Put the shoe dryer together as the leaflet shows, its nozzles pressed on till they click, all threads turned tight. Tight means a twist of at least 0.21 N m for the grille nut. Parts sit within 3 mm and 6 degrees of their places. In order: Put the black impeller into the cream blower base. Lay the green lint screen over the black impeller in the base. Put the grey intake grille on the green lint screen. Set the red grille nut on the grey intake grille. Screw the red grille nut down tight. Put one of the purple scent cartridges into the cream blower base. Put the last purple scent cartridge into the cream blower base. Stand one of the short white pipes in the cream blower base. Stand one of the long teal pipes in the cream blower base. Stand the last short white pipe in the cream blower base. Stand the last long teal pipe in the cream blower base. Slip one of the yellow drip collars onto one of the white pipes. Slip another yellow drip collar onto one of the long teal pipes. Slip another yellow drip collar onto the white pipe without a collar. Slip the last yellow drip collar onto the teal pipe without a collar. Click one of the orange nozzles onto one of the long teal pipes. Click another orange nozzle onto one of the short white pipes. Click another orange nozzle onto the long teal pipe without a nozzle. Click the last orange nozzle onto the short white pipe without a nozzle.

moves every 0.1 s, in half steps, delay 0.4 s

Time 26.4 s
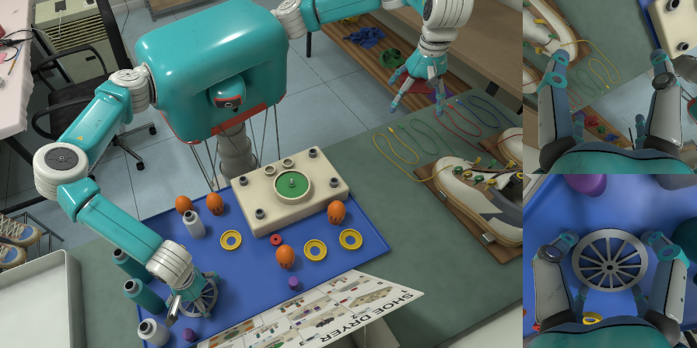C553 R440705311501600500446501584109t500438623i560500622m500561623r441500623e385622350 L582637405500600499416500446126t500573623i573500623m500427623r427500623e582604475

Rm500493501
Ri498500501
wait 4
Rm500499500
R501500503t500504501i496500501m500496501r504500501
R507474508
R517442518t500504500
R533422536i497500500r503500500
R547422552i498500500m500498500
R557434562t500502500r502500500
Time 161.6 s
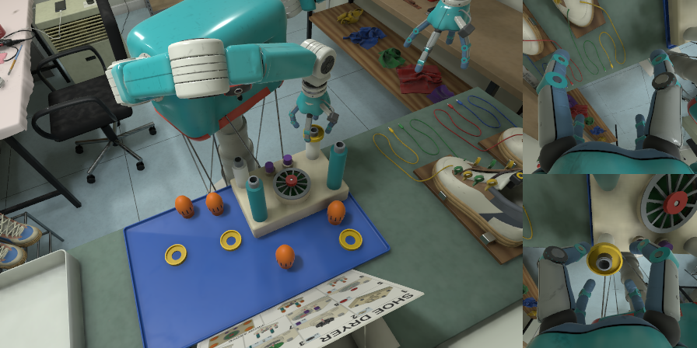C553 R520659408500600500406500534074t500456623i544500623m500543623r457500623e465582369 L596623425500600500428500431126t500573623i573500623m500427623r427500623e583597491

R428458432
R426464431e403486464
R424470430
R423476427
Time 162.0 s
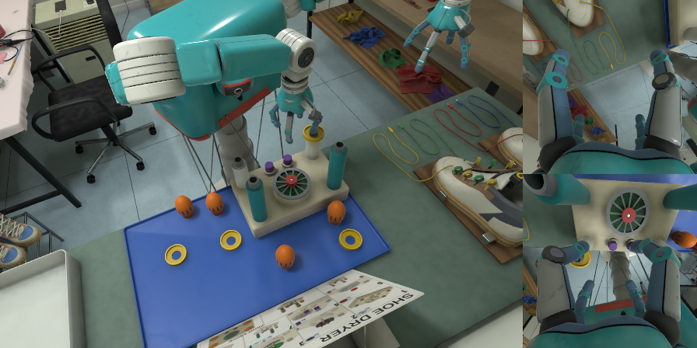C553 R505645393500600500406500534076t500455623i545500623m500545623r455500623e444573356 L596623425500600500428500431126t500573623i573500623m500427623r427500623e583597491

R423482427
R423494427498500499500
R425506428
R428526432e417528490
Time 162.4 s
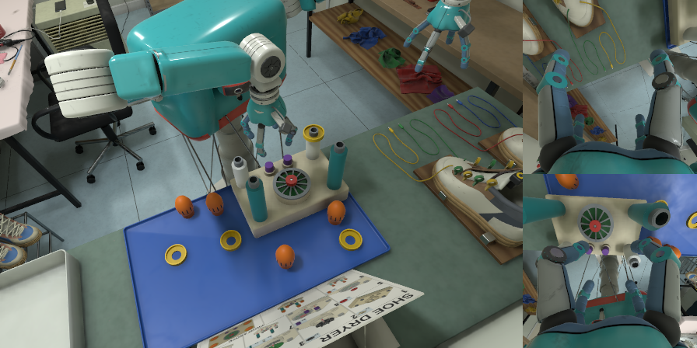C553 R490639379501600500406501534077t500455623i545500623m500545623r455500623e427571351 L596623425500600500428500431126t500573623i573500623m500427623r427500623e583597491

R434546437e427532493
R444566447e444536490
R455582460e463538489
R468592471e482536488
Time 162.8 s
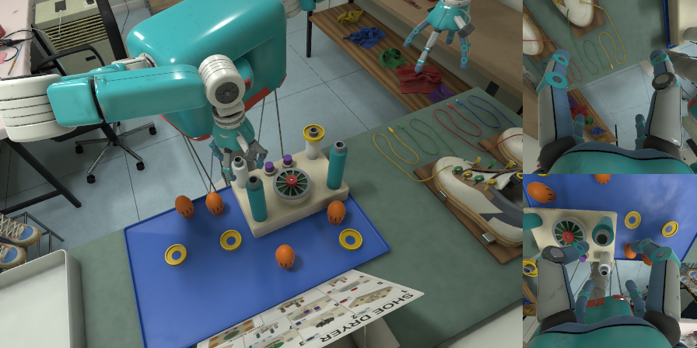C553 R474639362501600499406501534077t500455623i545500623m500545623r455500623e405576345 L596623425500600500428500431126t500573623i573500623m500427623r427500623e583597491

R476598481
R485600490
R491602495
R496604500
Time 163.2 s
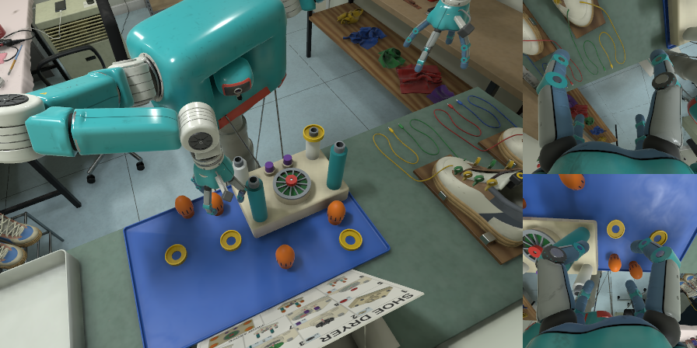C553 R462656351501600499406501534077t500455623i545500623m500545623r455500623e392584343 L596623425500600500428500431126t500573623i573500623m500427623r427500623e583596491

R497600501e535540480
R497586501
R499566502
R499536502
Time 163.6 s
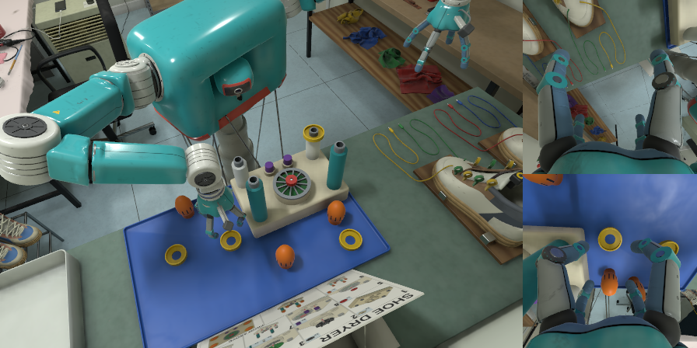C553 R460682348501600499406501534077t500455623i545500623m500545623r455500623e395595338 L596623425500600500428500431126t500573623i573500623m500427623r427500623e583597491

hold
hold
hold
hold
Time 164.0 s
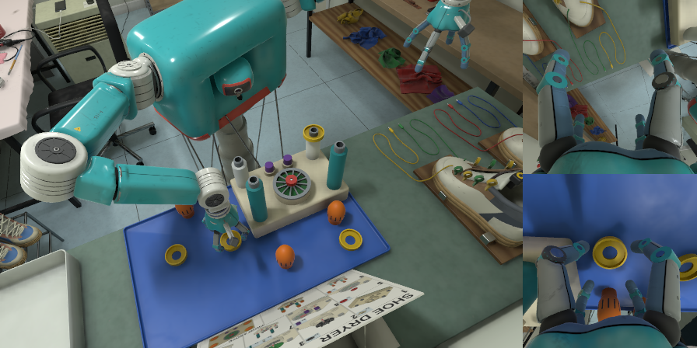C553 R460697348501600499406501534077t500455623i545500623m500545623r455500623e400601336 L596623425500600500428500431126t500573623i573500623m500427623r427500623e583596491

hold
R501514498t500505500i495500500m500495500r505500500
R502532496502500501500
R499534497t500505500i495500500m500495500r505500500
R498526499t500505500i495500500m500495500r505500500
R499514502t500505500i495500500m500495500r505500500
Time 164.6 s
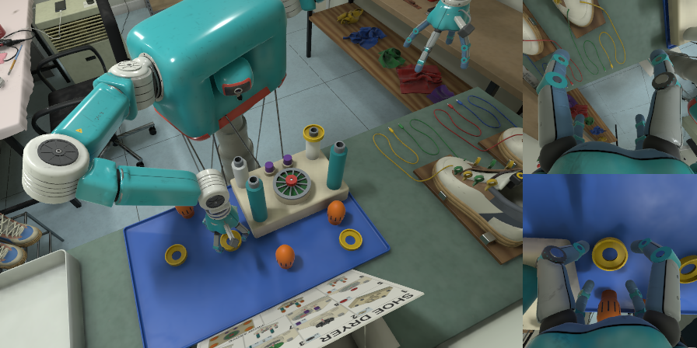C553 R460697348501600499406501534077t500455623i545500623m500545623r455500623e401602336 L596623425500600500428500431126t500573623i573500623m500427623r427500623e583596491

Rt500504500i495500500m500495500r505500500
Rt500504500i495500500m500495500r505500500
Rt500504500i495500500m500495500r505500500
Rt500504500i495500500m500495500r504500500
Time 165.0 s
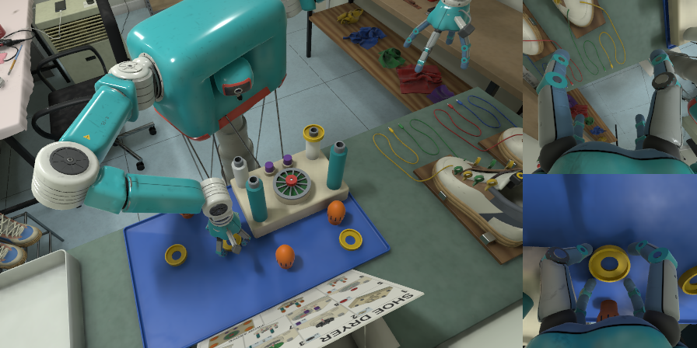C553 R460704347500600500406500534066t500461623i540500623m500540623r460500623e403606335 L596623425500600500428500431126t500573623i573500623m500427623r427500623e583596491

Rt500502499i496500499m500496499
Rt500505499i491500498m500491498r508500498
R499492502t500509498i486500496m500486496r514500496
R499466502t500509498
R500436500e484460509
R500412500
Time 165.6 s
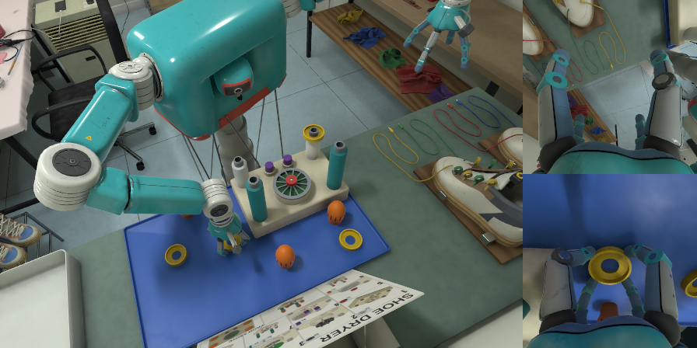C553 R460705348500600500406500534056t500465623i535500623m500535623r465500623e404607334 L596623425500600500428500431126t500573623i573500623m500427623r427500623e583596491

R499398502
R501394503
R504394502
R507394504
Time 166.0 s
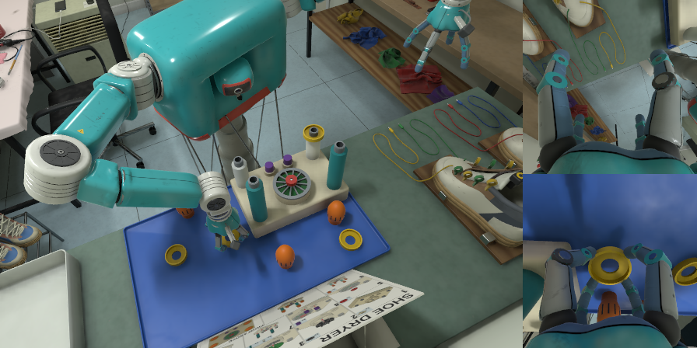C553 R460695347501600500406501534054t500466623i534500623m500534623r466500623e402602335 L596623425500600500428500431126t500573623i573500623m500427623r427500623e583596491

R509394505e485460519
R514394508e492458519
R519398510
R530410516
